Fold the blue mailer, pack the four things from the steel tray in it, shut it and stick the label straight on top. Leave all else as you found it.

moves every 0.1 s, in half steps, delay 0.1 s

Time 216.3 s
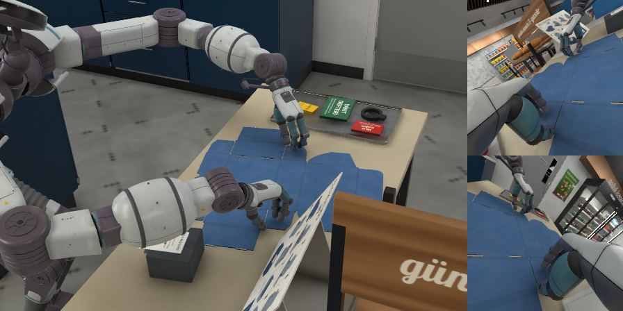C535 R509770558517598513576479562029t522534653i530583655m506584654e378721489 L530768649510598482453521586029t522467653i530417655m506416654e429714755

L500508500
R502504502t501492501i500502500m500501500 L502502500
R506480514500494502500t501488500i500505500m500504500 L512478504496508500500
R508456528496488502500t501484500i500508500m500508500 L522452508492516498500t501504500
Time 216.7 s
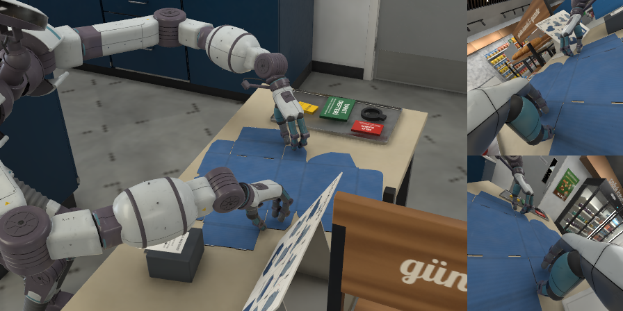C535 R509769559516598513576480562032t522531654i530584655m506584654e378721489 L530768649510598482453520586031t523468654i530417655m506416654e429714755

R506458552494478504500t499487499i500510500m500510500 L520456508486524498500t499500499
R498486574490468506500t498493499i500511500m500511500e550488540 L510478504482530498500t499497499e510530478
R496506586490462508500t499495500i500511500m500511500e558494550 L508500502480534498500e512538472
R496508586488462508500t499494500i500511500m500511500e558494554 L510502502480534498500t499498500
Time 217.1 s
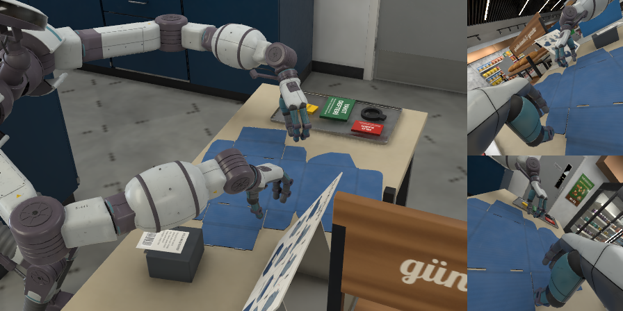C535 R509764570511599510564485575060t522516653i530596655m506596654e385719495 L533760650507595471469530590031t522469653i530417655m506416654e431718752

R494510584488462508500t500491500i500511500m500511500e558498558 L508504500480534498500
R494508586490462508500t500490500i500511500m500511500e560498564 L508498500480534496500
R492508586490462508500t500492500i500508500m500508500e558496566 L506502500482534498500
R494510582490464508500e556496568 L508502500482534498500
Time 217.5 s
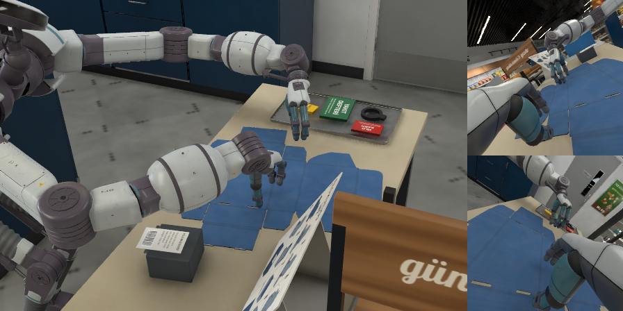C535 R508766587504600505542494590084t522506653i530610655m506610654e397718506 L535760649501590457492543590030t522468653i530417655m506416654e434725744

R496524558492474506500 L508502500482534498500
R498538532496484504500 L508500500482532498500
R500544510 L504500498490522500500
R500540502
